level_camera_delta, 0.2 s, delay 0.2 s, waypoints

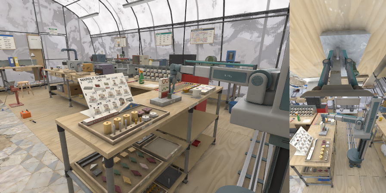R 246 358 1443, -14 98 -14, 69 0 -72, 22. Base. Camera 1294, 0 27 96, 100 0 0

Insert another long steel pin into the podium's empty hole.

R506435488500500500500 B500499500
